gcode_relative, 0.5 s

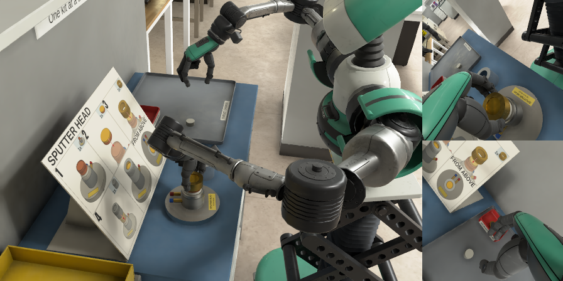R 469 -229 1020, 1 0 -100, 96 26 1, 46, tips 15 17 125, 24 77 125, 7 77 125, -10 41 66, -21 39 60. L 461 142 942, 0 -1 -100, 36 93 0, 44, tips 15 -18 124, 24 -77 126, 6 -77 125, -10 -43 56, -22 -42 51. Base. Camera 417 956 1643, 0 -81 -58, -100 -3 3

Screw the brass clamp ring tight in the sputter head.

T1 G91 G1 X0.0 Y0.0 Z0.0 A0.0 B0.0 C0.0 S45.9
T2 G91 G1 X0.7 Y0.5 Z-0.2 A-0.2 B-0.2 C-25.2 S29.4
T2 M100 (thumb) -1.6 0.0 -0.8
